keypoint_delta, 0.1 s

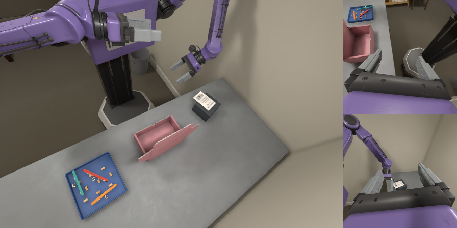R -12 286 435, 95 11 28, 30 -31 -90, 94. L 121 584 555, -72 62 -31, -27 15 95, 94. Base. Camera 777, 14 87 48, 99 -16 0

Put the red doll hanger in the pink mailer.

R500501498501500498499501497 L500500500 B500500500
